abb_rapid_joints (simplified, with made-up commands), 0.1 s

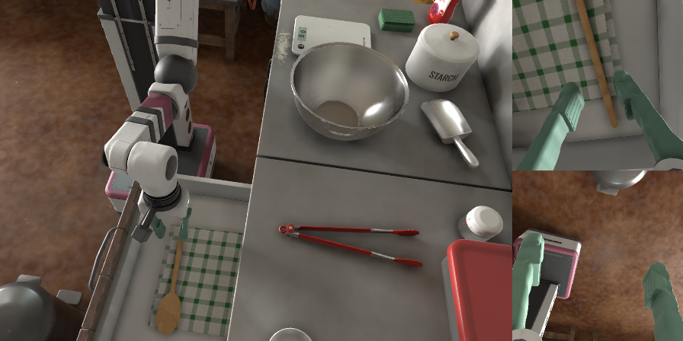R joints 50 5 53 9 -101 11, 562 -212 864, 0 0 -100, 0 -100 0, 100. L joints 37 8 69 7 -96 11, 546 267 835, 15 4 -99, 7 -100 -3, 32. Torso joints 782. Camera 829 445 1572, -53 -3 -85, -13 99 5
T_ROB_R: MoveAbsJ [50.3,4.9,52.8,9.3,-100.8,11.3], v10, fine, tool0;
T_ROB_R: g_MoveTo 100.0;
T_ROB_L: MoveAbsJ [36.9,8.1,68.7,6.8,-95.6,11.2], v10, fine, tool0;
T_ROB_L: g_MoveTo 32.1;
Set_torso [781.6];

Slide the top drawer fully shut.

T_ROB_R: MoveAbsJ [50.3,4.9,52.7,9.3,-100.7,11.2], v10, fine, tool0;
T_ROB_L: MoveAbsJ [39.4,5.0,72.0,6.7,-102.2,14.0], v300, fine, tool0;
T_ROB_L: g_MoveTo 0.1;
